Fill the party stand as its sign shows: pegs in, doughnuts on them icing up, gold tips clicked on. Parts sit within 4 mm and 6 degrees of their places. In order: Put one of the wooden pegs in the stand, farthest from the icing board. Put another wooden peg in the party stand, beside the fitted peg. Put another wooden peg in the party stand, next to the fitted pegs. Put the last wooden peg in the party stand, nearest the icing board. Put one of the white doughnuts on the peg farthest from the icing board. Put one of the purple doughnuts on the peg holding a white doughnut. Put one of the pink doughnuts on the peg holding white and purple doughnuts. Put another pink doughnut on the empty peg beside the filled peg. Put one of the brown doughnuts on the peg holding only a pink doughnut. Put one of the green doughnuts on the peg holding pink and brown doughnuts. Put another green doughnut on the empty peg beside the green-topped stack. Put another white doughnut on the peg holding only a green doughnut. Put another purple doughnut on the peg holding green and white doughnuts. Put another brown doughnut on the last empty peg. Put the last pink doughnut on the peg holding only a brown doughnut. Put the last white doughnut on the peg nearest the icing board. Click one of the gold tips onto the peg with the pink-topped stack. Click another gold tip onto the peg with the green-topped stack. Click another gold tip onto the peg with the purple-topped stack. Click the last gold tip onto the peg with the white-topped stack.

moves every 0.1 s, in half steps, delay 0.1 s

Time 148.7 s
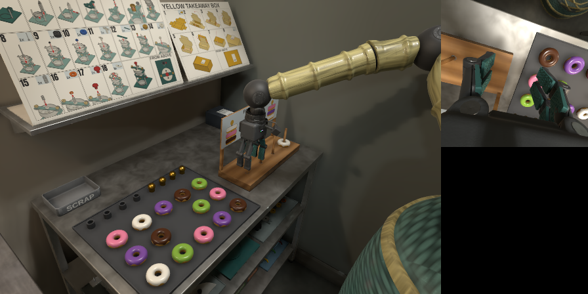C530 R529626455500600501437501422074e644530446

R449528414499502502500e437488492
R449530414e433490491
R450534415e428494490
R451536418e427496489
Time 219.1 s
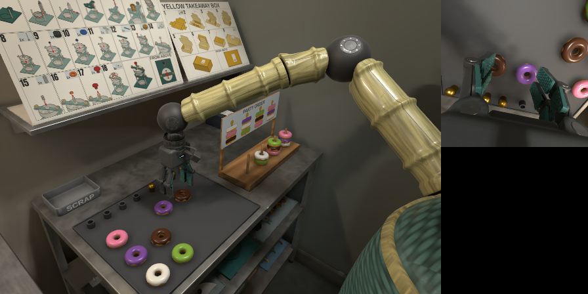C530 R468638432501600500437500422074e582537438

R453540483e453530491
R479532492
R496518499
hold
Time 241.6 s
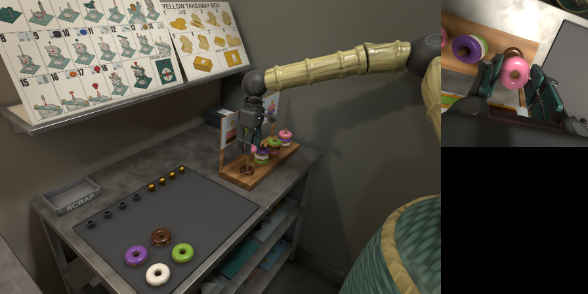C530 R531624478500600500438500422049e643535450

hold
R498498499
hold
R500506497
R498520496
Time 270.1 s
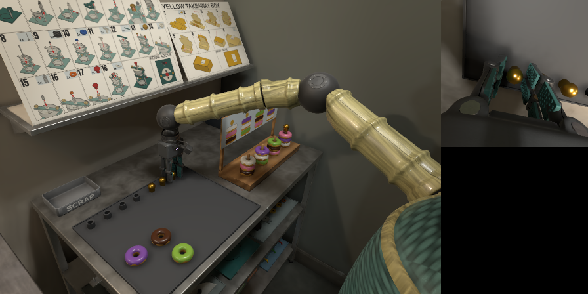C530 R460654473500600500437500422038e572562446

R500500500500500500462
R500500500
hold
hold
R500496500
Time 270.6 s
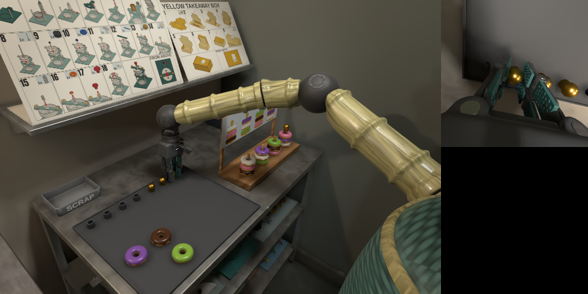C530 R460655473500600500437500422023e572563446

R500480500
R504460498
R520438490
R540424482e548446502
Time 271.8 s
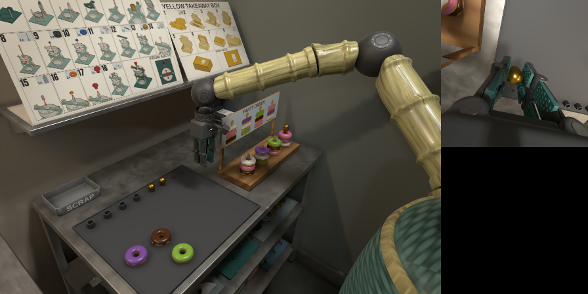C530 R493626458499600501437500422023e608534446

R600470505e598480501
R595478532e594494506
R587488557e583508511
R577494575e569516513
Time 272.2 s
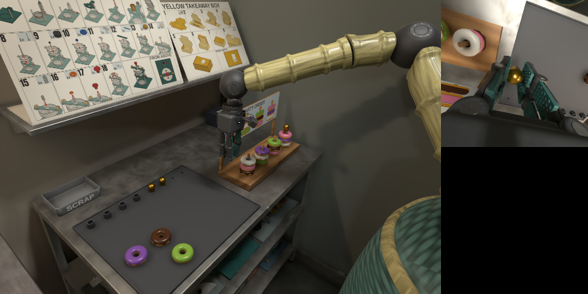C530 R514619458499600500437500422023e630529445

R570498585e561520514
R566502587e555522512
R566502587e552524510
R565500584e549522508
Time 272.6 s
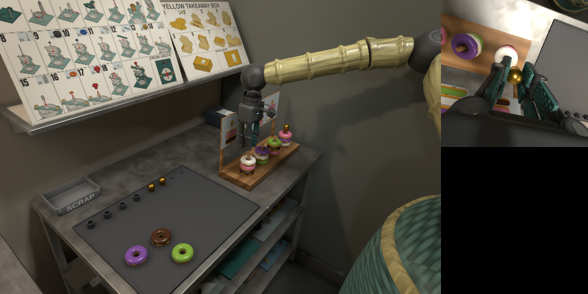C530 R531618476499600499437499422023e644533448

R567498585e546522508
R566498587e541522508
R566500587e537522507
R565502584e535522506
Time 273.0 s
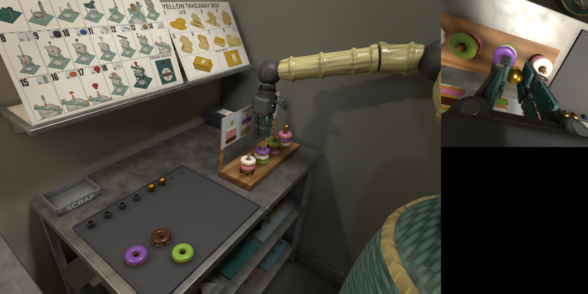C530 R547618497499600499437499422023e657540451

R562500579e530522507
R553500570e521518505
R539500552e515512503
R525498533e509508501
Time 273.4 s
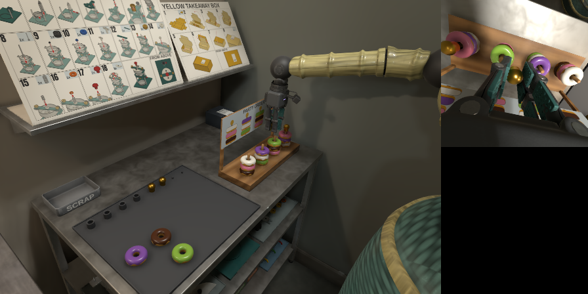C530 R561619514500600499437499423023e662544452

R511498515
hold
hold
hold
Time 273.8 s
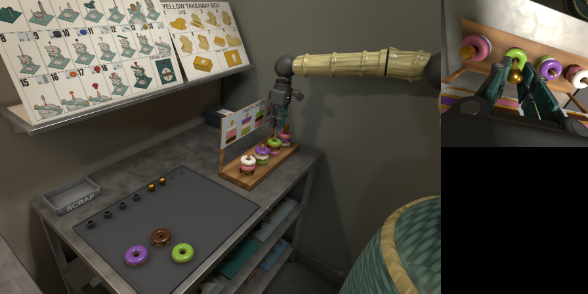C530 R563619517500600500437500423023e662544452

R500498497500498500500
hold
R498508499
R498524496
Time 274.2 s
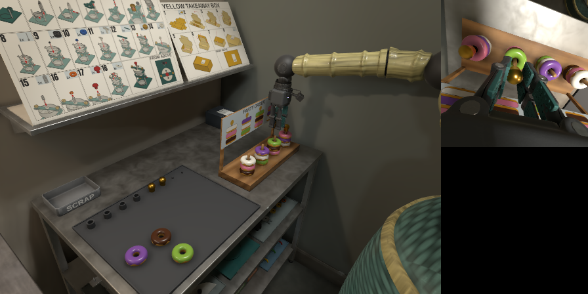C530 R563618517500600500437500422023e662544452

R498534496
R500532497
R498526499
R498524499
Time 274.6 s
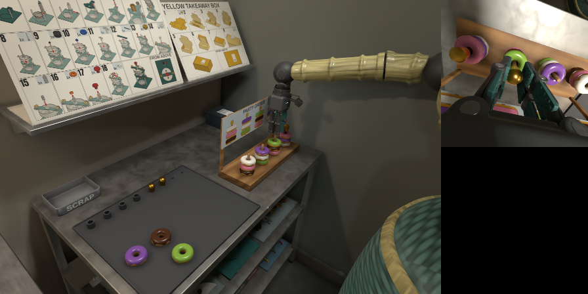C530 R563625517500600500437500422023e662546453

R500524500e503514507
R501528498e504516508
R501534498
R500540500
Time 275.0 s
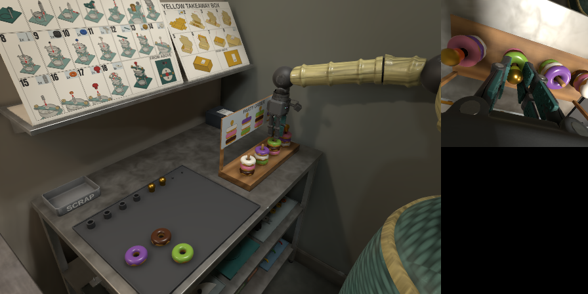C530 R563629517500600500438500422023e662548454

R500544500
hold
R502526501
R502510501
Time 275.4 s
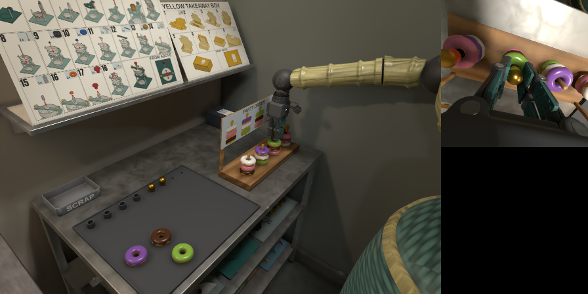C530 R563631516500600501438500422023e662548454

R502502501
hold
hold
R500502500500500500515
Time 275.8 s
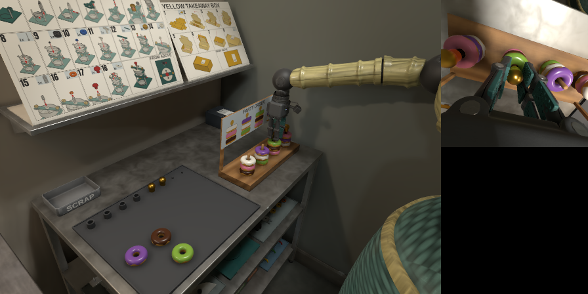C530 R563631517500600500438500422023e662548454

hold
R500500500
hold
R500494497
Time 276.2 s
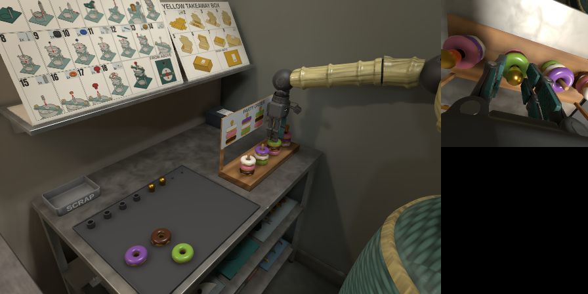C530 R563631517500600500438500422038e662548454

R498476499e502496497
R498456499e502490494
R493448490e499482492
R483452476e494476491
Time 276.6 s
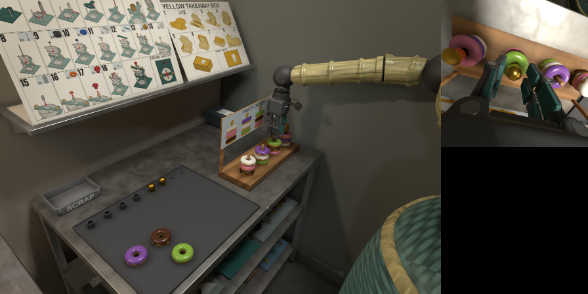C530 R563625516500600500437499422038e662546453

R462466450e485474489
R444482428e475474490
R435492419e469476492
R435496416e465476494
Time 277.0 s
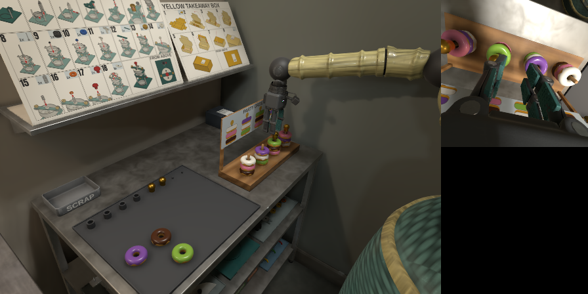C530 R555619506500600500438500422038e660541451

R434500413e460476494
R434500413e459478492
R433500415e453480493
R435498416e451478492
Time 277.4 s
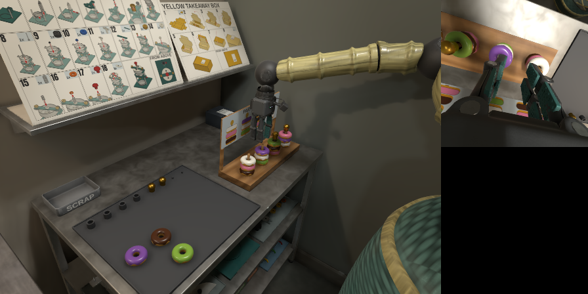C530 R538618486500600500438500422038e648535449

R434498413e450478491
R434500413e445480490
R432502417498502499500e439482488
R428502421e432484488
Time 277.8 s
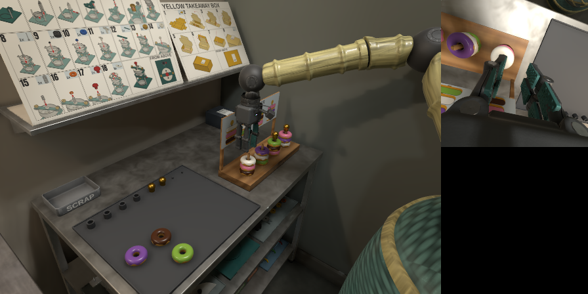C530 R524618467500600500437500422038e636530446

R419508434e423492491
R410516450e414500493
R404524473e405514496
R400530492e402526499
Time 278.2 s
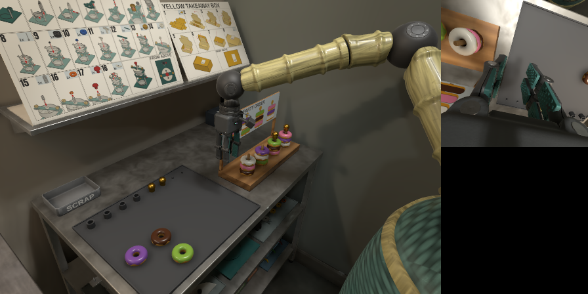C530 R508620455501600500437500422038e622528445

R400534509e403534502
R400536519e404540500
R399536524e406546497
R399536524e407550492
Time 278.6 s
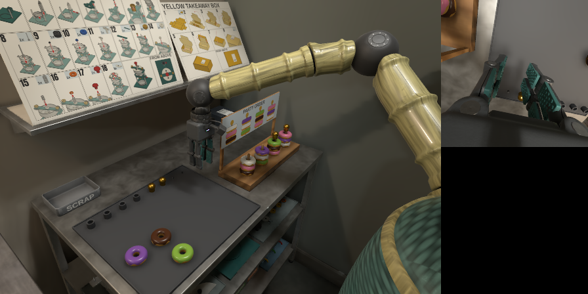C530 R485627456501600499437500422038e599536445

R400536522e407554489
R403538522e407558485
R413544521e418558483
R428548517503500502500e432556485
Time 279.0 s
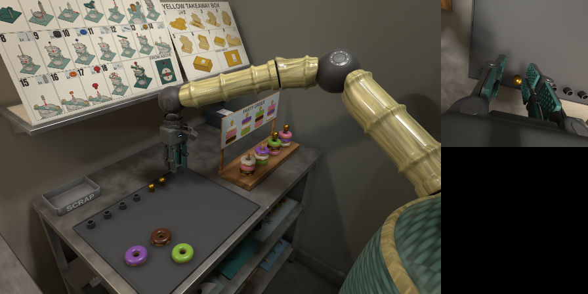C530 R461637461501600499437500422038e573552441

R456542513
R479534509
R494518505
hold
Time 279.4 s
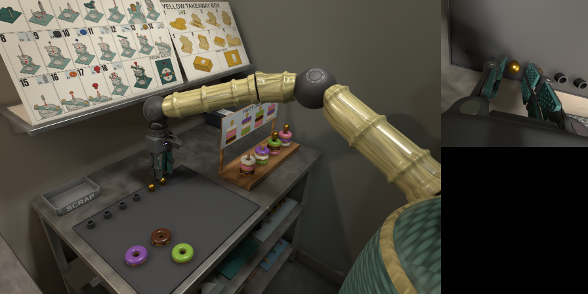C530 R452645463500600500437500422038e566558440

hold
hold
hold
hold
R500512500
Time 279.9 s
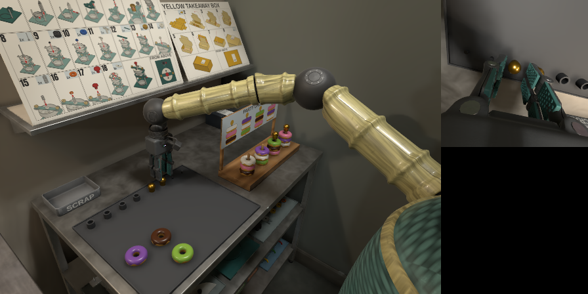C530 R452645463500600500437500422038e566558440

R499524502
R499532502
R500530500
R501526498
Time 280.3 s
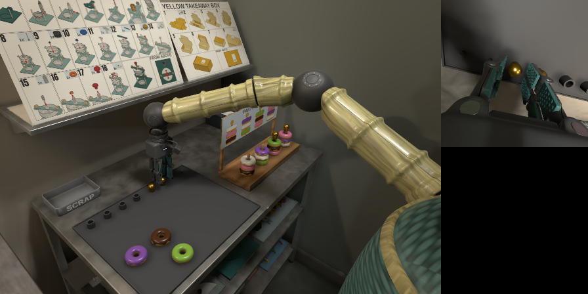C530 R452651463500600500437500422038e565561440

R500520500
R500512500
hold
hold
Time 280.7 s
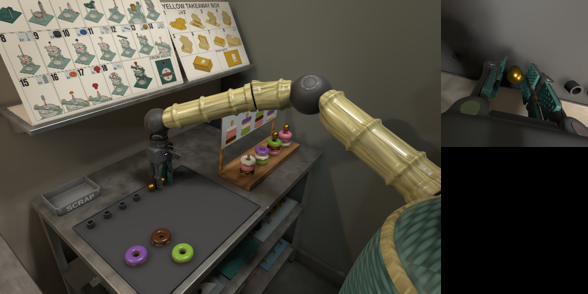C530 R452655463500600500437500422038e565562441

hold
R500500500500500500462
hold
hold
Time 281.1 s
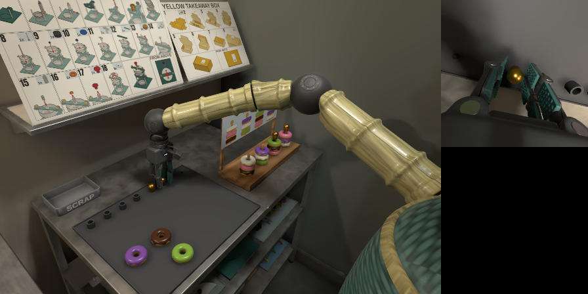C530 R452654463500600500437500422024e565562441

hold
R500496500
R500480500e503496502
R503462500e510486503
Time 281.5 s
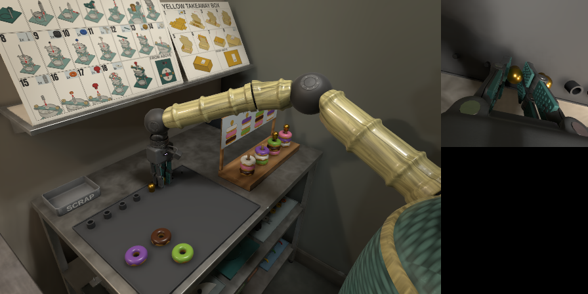C530 R452653463500600500437500422023e565561441

R518442496e526466501
R536430491
R561430487
R579440483
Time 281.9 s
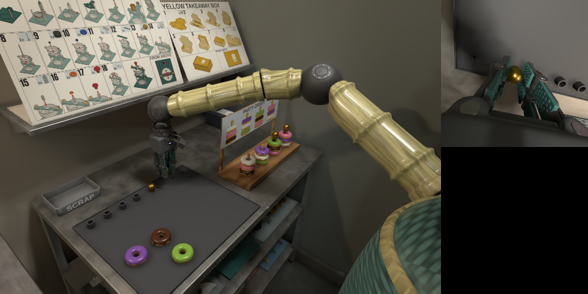C530 R458641462500600501437500422024e570555441

R590454481e589444517
R594462479e593452518
R596464480e592452512
R596462480e591454507
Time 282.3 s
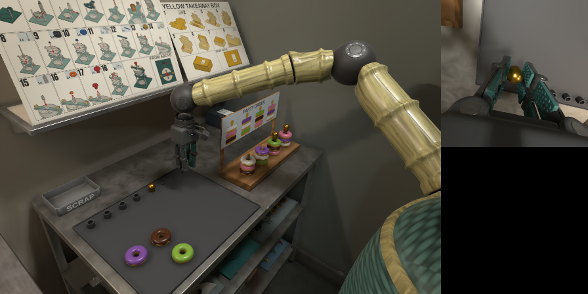C530 R477631457499600501437500422024e590541444

R596464480e591458504
R598464484e593462501
R598466494e595470502
R597470508e594480503
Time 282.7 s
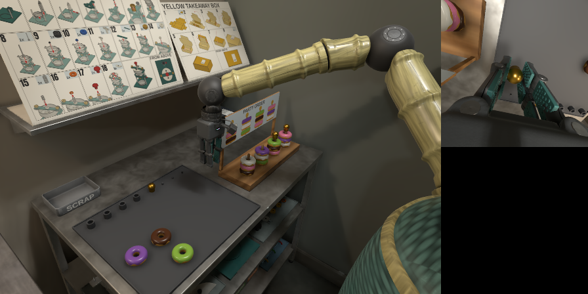C530 R501622454499600501437500422024e616529445

R594478531e591492507
R587484550e585504509
R577492568e573512511
R567498578e561518512
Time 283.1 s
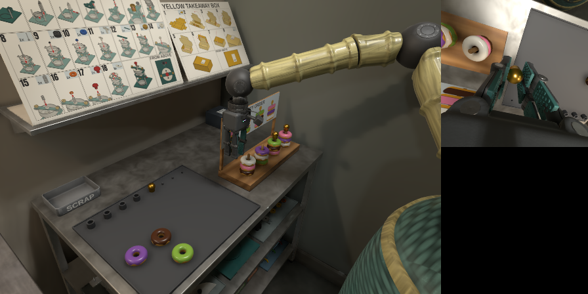C530 R518618461499600500437500422023e631529446

R564500583e555520512
R562500582e551520512
R562500582e549520511
R560500580e545522510
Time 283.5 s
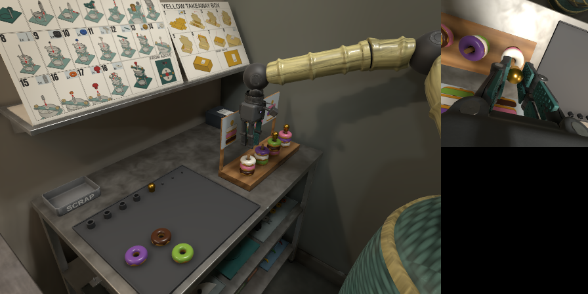C530 R533618479500600500437500422023e644533448

R557500575e540520506
R551500566e532516503
R537500548e522512504
R522498531
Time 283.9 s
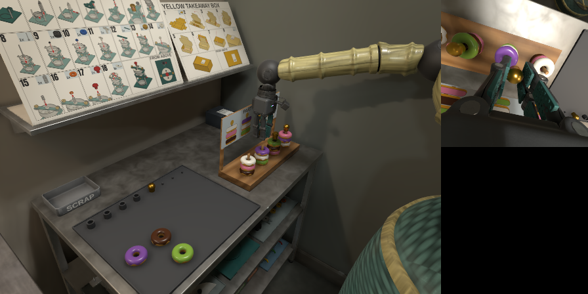C530 R545618495500600500437500422023e653538450

R511500513
hold
hold
hold
hold
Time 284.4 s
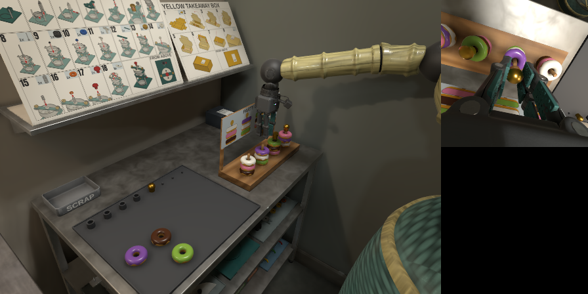C530 R547619498500600500437500422023e655539450

R498516499
R498532499
R498536499
R498530499
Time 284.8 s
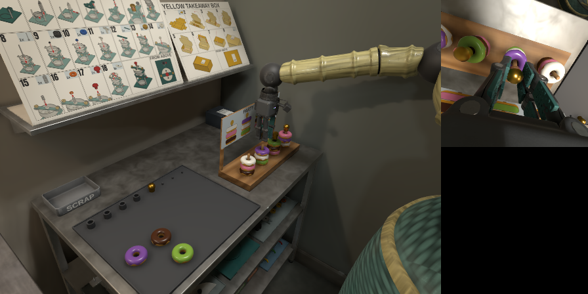C530 R547624498500600500437500422023e655540451

R500524497e501514508
R500522497
R500526500
R500530500
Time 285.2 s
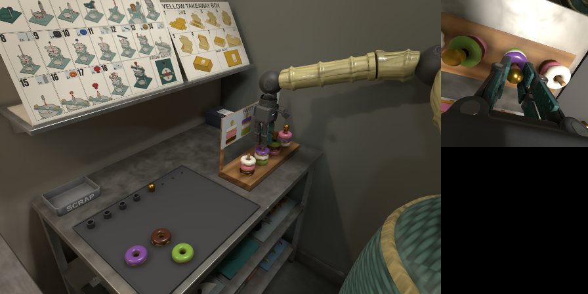C530 R547629497500600500437500422023e654542453

R501536498
R502540501
R502534501
R502532501
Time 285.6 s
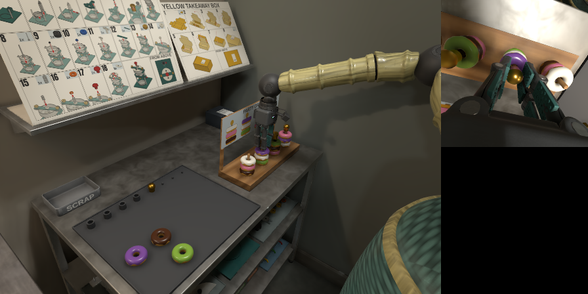C530 R547631497500600501437500422023e654542453

R502518501
R502504501e503506502
R500502503
hold
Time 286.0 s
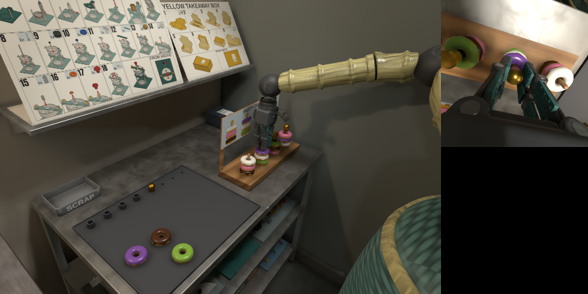C530 R547631497500600500437500422023e654543453

R500502500
hold
R500502500500498500515
hold
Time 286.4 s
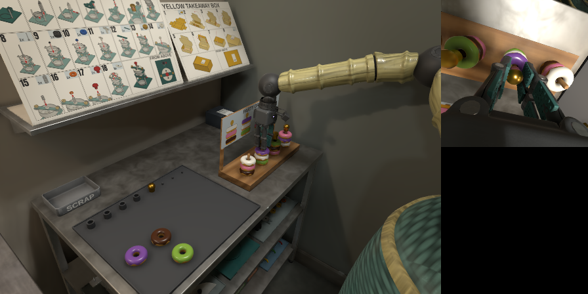C530 R547631497500600500437500422023e654543453

hold
hold
R500494500
R500476500
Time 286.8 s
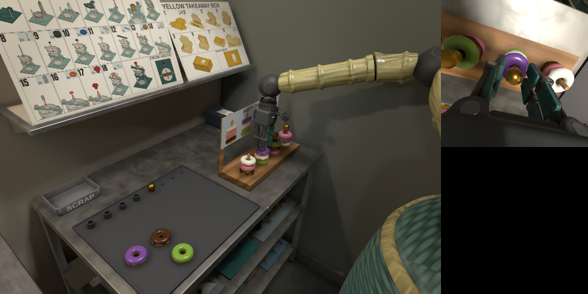C530 R547631497500600500438500422038e654543453

R500458497
R494450491
R485454479e495482489
R466466455e483480490
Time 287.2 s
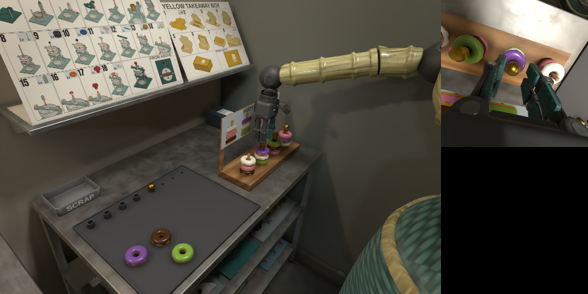C530 R546622496500600500438500422038e655540451

R447480433e467476491
R438490421e457476491
R436496417e453478491
R438498418e451478489
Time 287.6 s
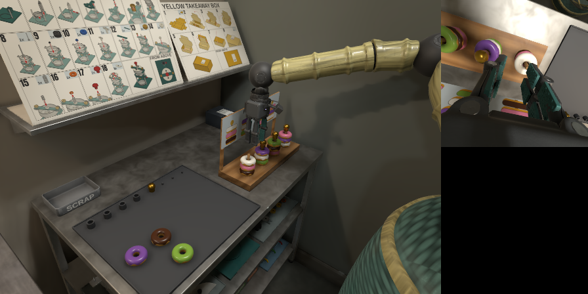C530 R533618479500600501438501422038e646533448

R436500417e448480490
R436500417e444482489
R434502421e439482488
R427506430e429488489
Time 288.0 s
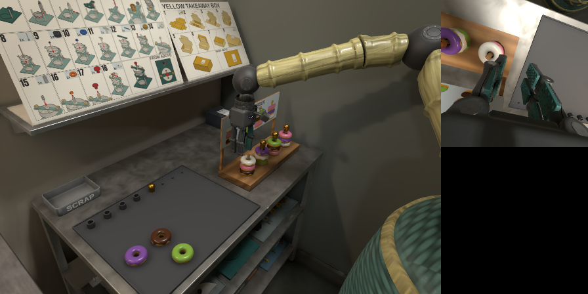C530 R521618463500600501438501422038e637530446

R420512440e420496492
R409518455e411506493
R404522473499502502500e406514494
R402528489e402524496
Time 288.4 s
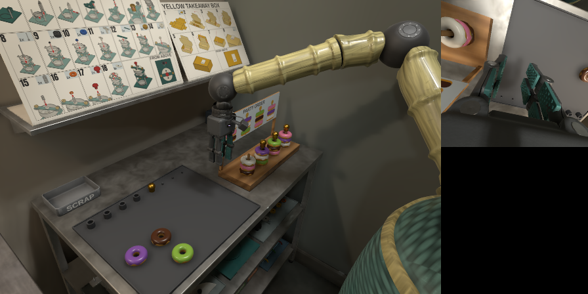C530 R499622451500600500437500422038e613529444

R400530499e402532496
R400532502e403538494
R402532503e405540491
R402530506e408542488
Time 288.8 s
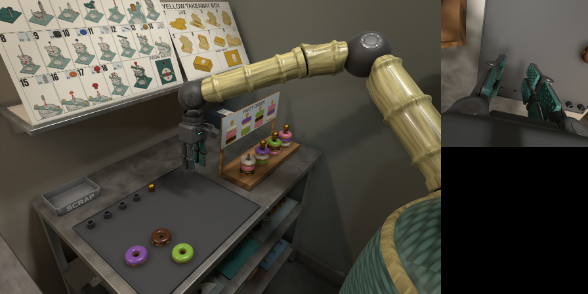C530 R477629451500600499437500422038e591537442

R402532506e407548485
R402534506e408552481
R405536506e410554477
R413538504e418556478
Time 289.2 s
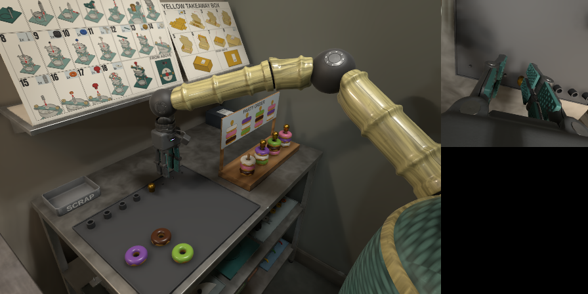C530 R455636452500600499437500422038e570549438

R430542504e432554481
R457540506e457540488
R479532505e475526497
R495516504
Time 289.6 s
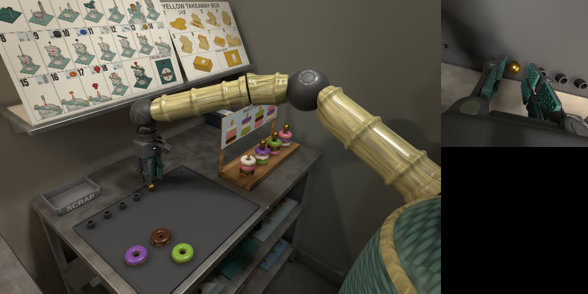C530 R444644453500600499437500422038e560558435

R500506500
hold
hold
R499512502
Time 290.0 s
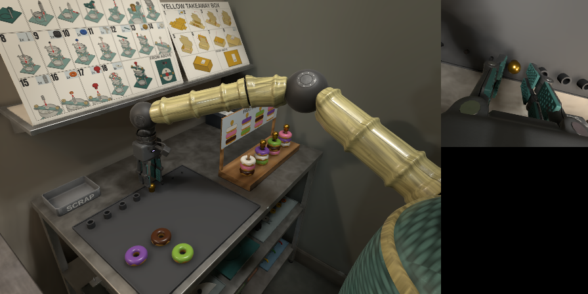C530 R444645453500600500437500422038e560558435

R499524502
R500532500
R500530500
R501526498
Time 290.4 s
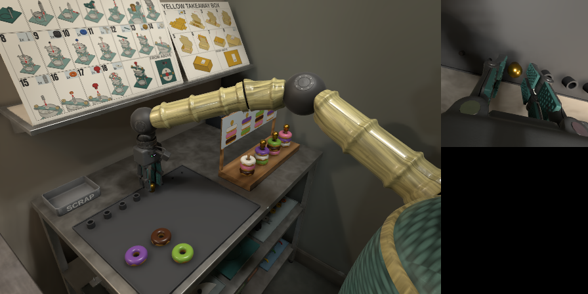C530 R444651453500600500437500422038e559560436

R501520498
R500510500
R500502500
hold
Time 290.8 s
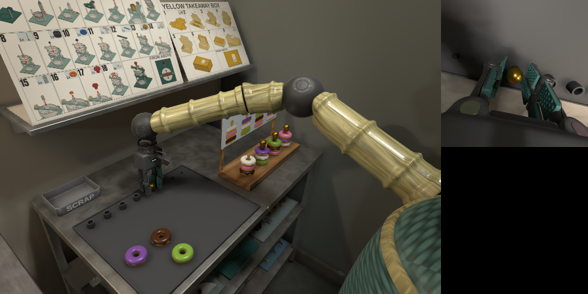C530 R444654453500600500437500422038e558562436

hold
R500500500500500500462
hold
hold
hold
